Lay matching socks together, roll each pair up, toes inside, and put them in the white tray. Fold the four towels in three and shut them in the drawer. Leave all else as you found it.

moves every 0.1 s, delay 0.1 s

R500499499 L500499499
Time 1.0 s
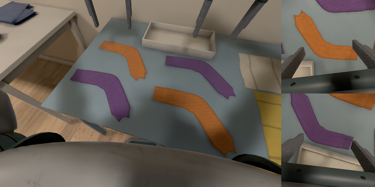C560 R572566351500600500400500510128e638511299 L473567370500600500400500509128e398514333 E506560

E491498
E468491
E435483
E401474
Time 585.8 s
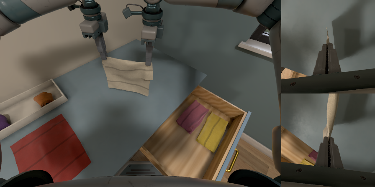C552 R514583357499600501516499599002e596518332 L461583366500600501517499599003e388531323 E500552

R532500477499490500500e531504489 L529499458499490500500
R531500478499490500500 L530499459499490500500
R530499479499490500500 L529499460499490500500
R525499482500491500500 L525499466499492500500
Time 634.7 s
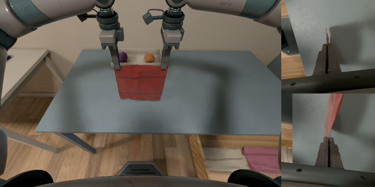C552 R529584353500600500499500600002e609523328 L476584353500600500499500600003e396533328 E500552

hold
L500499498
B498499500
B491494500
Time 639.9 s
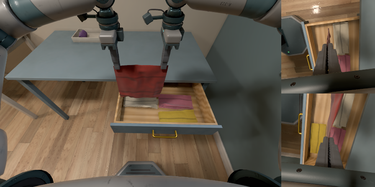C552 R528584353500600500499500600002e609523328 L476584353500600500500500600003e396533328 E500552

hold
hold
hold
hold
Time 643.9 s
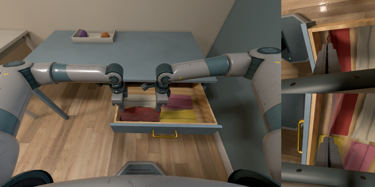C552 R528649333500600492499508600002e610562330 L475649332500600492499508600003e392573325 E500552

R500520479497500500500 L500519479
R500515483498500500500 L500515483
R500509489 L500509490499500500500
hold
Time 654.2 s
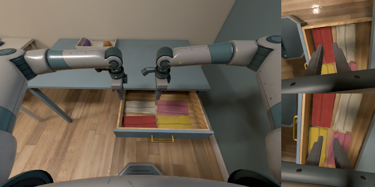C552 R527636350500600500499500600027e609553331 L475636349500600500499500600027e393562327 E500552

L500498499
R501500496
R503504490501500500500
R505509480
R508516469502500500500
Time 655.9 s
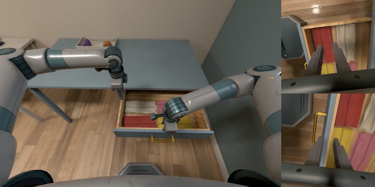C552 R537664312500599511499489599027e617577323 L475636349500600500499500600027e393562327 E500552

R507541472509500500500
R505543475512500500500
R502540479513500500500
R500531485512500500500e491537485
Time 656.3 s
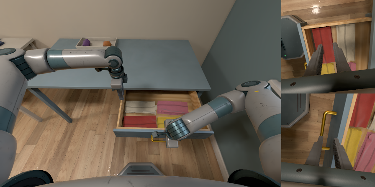C552 R540678302500598521499479598027e616592317 L475636349500600500499500600027e393562327 E500552

R496522490509500501500e473509511
R498515495507500500500e457484534
R500509499e460477535
Re476483521
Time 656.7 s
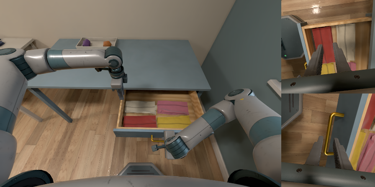C552 R539687299499594533499467594027e608599318 L475636349500600500499500600027e393562328 E500552

hold
hold
hold
R500504500e492493507
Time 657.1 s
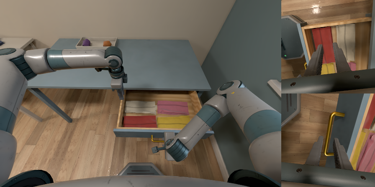C552 R540688299500594534499466594027e603596323 L475636349500600500499500600027e393562327 E500552

R499509503e481487515
R499516506e463479524
R499522508e461480523
R500525509e470488515
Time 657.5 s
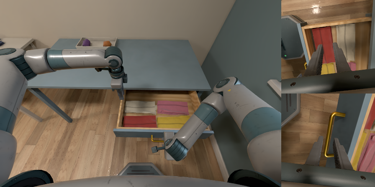C552 R540691299500594534499466594027e597593327 L475636349500600500499500600027e393562327 E500552

R500526509
R500522507499500499500
R500517505
R500510503
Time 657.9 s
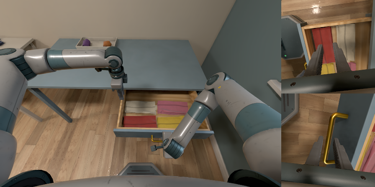C552 R540700303500594534499466594027e590591330 L475636349500600500499500600027e393562327 E500552

hold
R500501500
hold
hold
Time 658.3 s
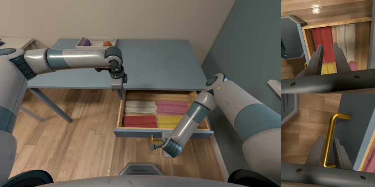C552 R540703304501594534499466594027e589592329 L475636349500600500499500600027e393562327 E500552

hold
R500499499500501500489
hold
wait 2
R501499499500500500484
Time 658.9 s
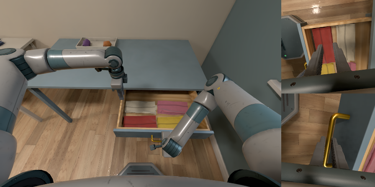C552 R539703304501594534500466594016e589592329 L475636349500600500499500600027e393562327 E500552

hold
R501500499
R501500499500499500500
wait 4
R500499501
R500499503
R500499507
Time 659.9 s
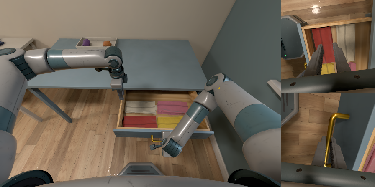C552 R540702304501594534500466594012e590592329 L475636349500600500499500600027e393562327 E500552

R500500511501499501500
R500500516
R500500520
R500500524
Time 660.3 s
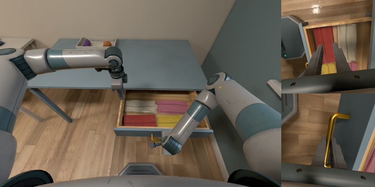C552 R539703306500594533500467594012e591591330 L475636349500600500499500600027e393562328 E500552

R500500528
R500500531
R499500533
R499500533
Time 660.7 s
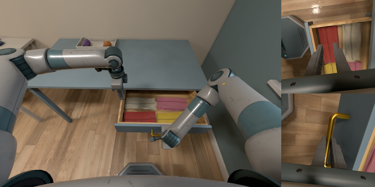C552 R540703315500594533500467594012e592586331 L475636349500600500499500600027e393562328 E500552

R499500533
R499500533
R499500533
R498500533
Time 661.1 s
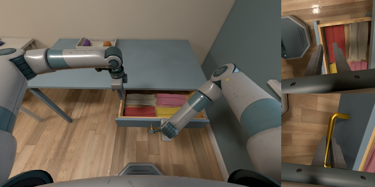C552 R540703326500594533500467594012e593580333 L475636349500600500499500600027e393562328 E500552

R498500533
R498500533501500500500
R498500533
R497500533
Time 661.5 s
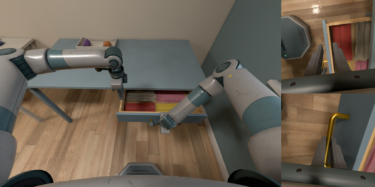C552 R540703336500594533500467594012e593577334 L475636349500600500499500600027e393562328 E500552

R497500533
R497500533
R496500532
R496500532
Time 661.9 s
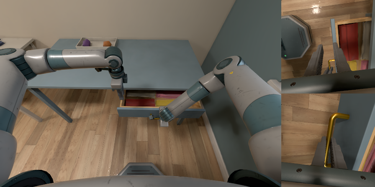C552 R540703348501594533500467594012e592573335 L475636349500600500499500600027e393562328 E500552

R496499532
R496499533
R496499533
R496499533
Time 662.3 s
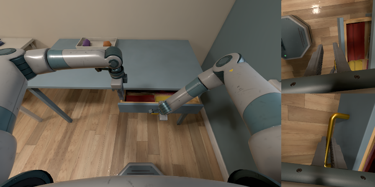C552 R540703357501594533500467594012e591572336 L475636349500600500499500600027e393562328 E500552

R496499532
R495499532501500501500
R496499532501501501500
R496499532
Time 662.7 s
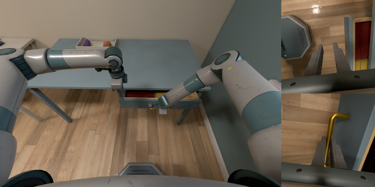C552 R540703367501594533501467594012e588570337 L475636349500600500499500600027e393562328 E500552

R496499532501502500500
R497498530
R497498528
R497498524501502501500
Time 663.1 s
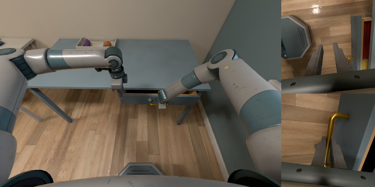C552 R540703378502594533501467594012e585569338 L475636349500600500499500600027e393562327 E500552

R497498520
R497498516
R497498513
R497498509
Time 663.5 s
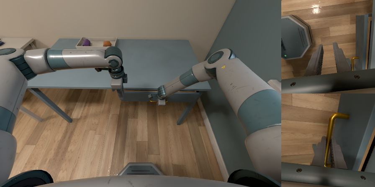C552 R541703384502594533501467594012e583569338 L475636349500600500499500600027e393562327 E500552

hold
hold
R496498501
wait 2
R497498502
R497498504
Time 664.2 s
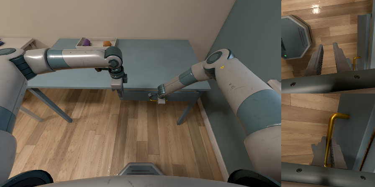C552 R540703386502594533501467594012e582569338 L475636349500600500499500600027e393562327 E500552

R497498506500501500500
R496498506
R496498506
R496498506
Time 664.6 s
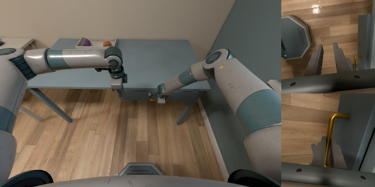C552 R541703388502594533501467594012e581569338 L475636349500600500499500600027e393562327 E500552

R496498506
R496498507
R496498506
R496498506501500501500
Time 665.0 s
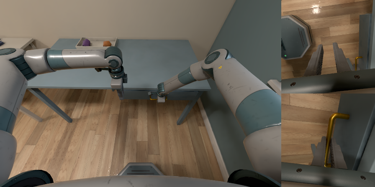C552 R540703390502595533501467595012e580570338 L475636349500600500499500600027e393562327 E500552

R496498505
R496498505
R496498504
R496498504
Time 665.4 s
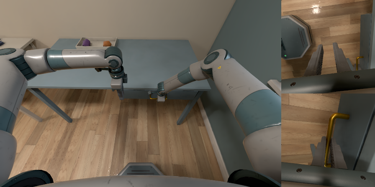C552 R541703391502595533501467595012e579570338 L475636349500600500499500600027e393562327 E500552

R496498504500500500500
R496498504
R496498504
R496498504
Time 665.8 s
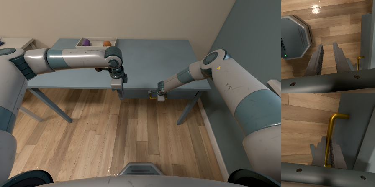C552 R541703393502595532501468595012e579570339 L475636349500600500499500600027e393562327 E500552

R496498505
R496498504
R496498504
R496498505
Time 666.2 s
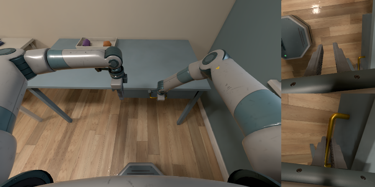C552 R541703394502595532501468595012e578570339 L475636349500600500499500600027e393562327 E500552

hold
hold
hold
R500499499500500500500
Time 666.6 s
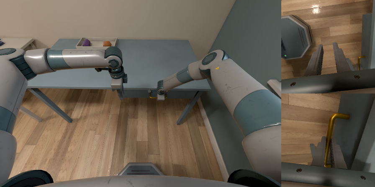C552 R541703394502595532501468595012e578571339 L475636349500600500499500600027e393562328 E500552

hold
hold
hold
hold
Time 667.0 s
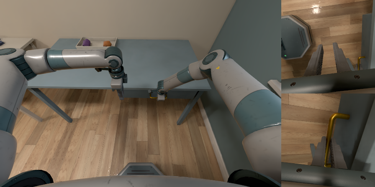C552 R541703394502595532501468595012e578570338 L475636349500600500499500600027e393562327 E500552

R499499500500500500515
hold
hold
hold
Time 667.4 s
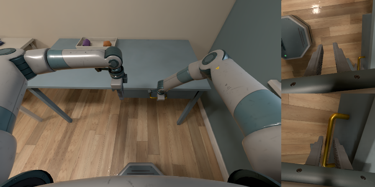C552 R541703394502595531501469595027e578570338 L475636349500600500499500600027e393562327 E500552

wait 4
R501499498
hold
R501499497
hold
hold
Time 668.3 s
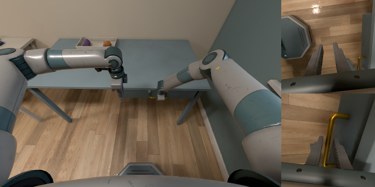C552 R541703394502595531501469595027e578570338 L475636349500600500499500600027e393562327 E500552

hold
R499491497e506499499
R499481494e516494498
R499468490e527489497 L500499499
R500460485500500500509e537486494 L500499499500500500509
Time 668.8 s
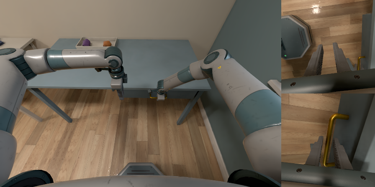C552 R541701393502595531501469595027e580569338 L475636349500600500499500600027e393562327 E500552

R502456479498500501500e542486492
R503455474496499501506e544488489 L500499499500500500515
R505456470494499501500e544490487
R505458467494499501506e539490487 L500499499500500500506
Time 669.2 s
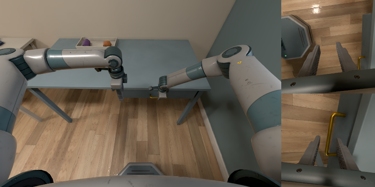C552 R541687387502595530501470595042e594564336 L475636349500600500499500600043e393562327 E500552

R506459466494499501500e533483489
R505459465494499501508e525475492 L500499499500500500508
R505459465493499501500
R505459465492499500507 L500499499500500500507
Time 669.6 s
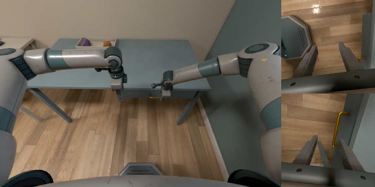C552 R543673377500597524500476597056e606558332 L474636349500600500499500600057e393562327 E500552

R507459466491500500500
R508459466490500500507 L500499499500500500507
R508459466490500500500
R509459466490500500507 L500499499500500500506
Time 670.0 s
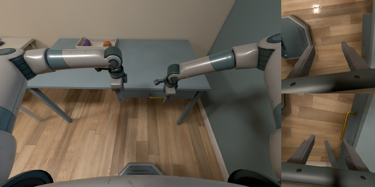C552 R545659366500599516499484599070e613549329 L474636349500600499499501600071e393562327 E500552

R509458466491500500500e513471490
R509459467491500500503 L500499499500500500503
R508464472493500500500
R506472478494500500500
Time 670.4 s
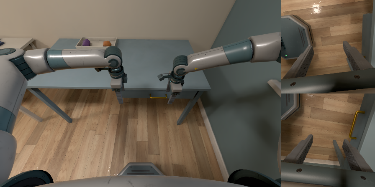C552 R548646355499600506499494600080e619539325 L474636349500600499499501600080e393562327 E500552

R503483486
hold
hold
R500499499
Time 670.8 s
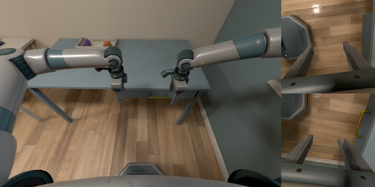C552 R549639350499600501499499600080e622535323 L474636349500600499499501600080e393562327 E500552

hold
hold
hold
hold
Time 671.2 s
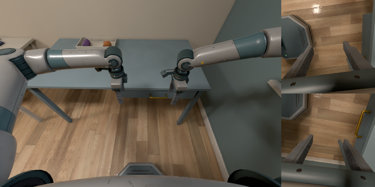C552 R549638350499600501499499600080e622535323 L475636349500600499499501600080e393562327 E500552

hold
hold
hold
hold
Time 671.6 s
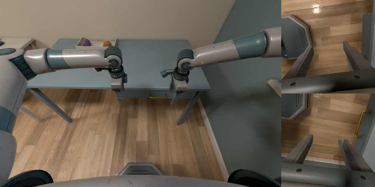C552 R549639350499600500499499600080e622535323 L474636349500600499499501600080e393562327 E500552

hold
hold
hold
hold
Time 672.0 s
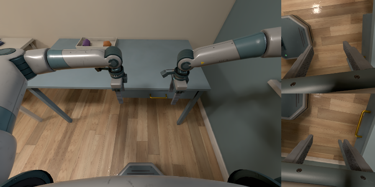C552 R549639350499600500499500600080e622535323 L474636349500600499499501600080e393562327 E500552

done
